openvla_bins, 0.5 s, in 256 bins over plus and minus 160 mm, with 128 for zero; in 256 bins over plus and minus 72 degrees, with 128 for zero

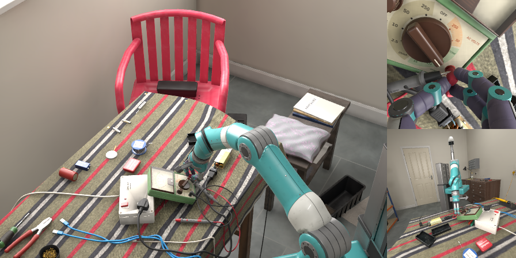R -5 154 1926, -22 52 83, -56 -76 33, 0, tips 0 -8 121, 10 9 124, -10 3 122. Camera 1430, -1 -76 -65

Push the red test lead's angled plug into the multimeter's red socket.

132 126 130 128 129 128 0 128 123 132 128 132 131 128 132 130
